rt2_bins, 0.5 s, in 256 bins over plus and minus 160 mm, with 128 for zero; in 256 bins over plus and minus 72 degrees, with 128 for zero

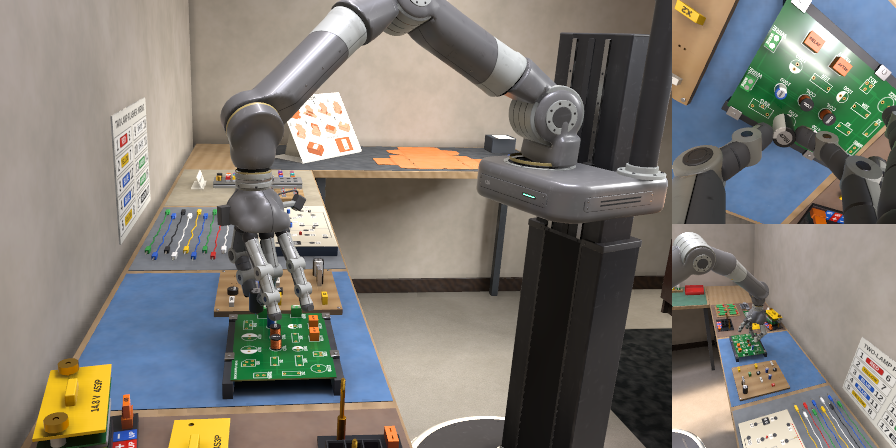R 709 44 100, -1 4 -100, -20 98 4, 21, tips 0 -23 176, 30 106 171, 0 21 179, -30 105 171. Base. Camera 1043 994 518, -43 -85 -29, -90 44 3

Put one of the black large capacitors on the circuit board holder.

0 140 137 113 128 128 151 245 128 128 128 128 128 128 128 128 128 128 128 128 128 128 128
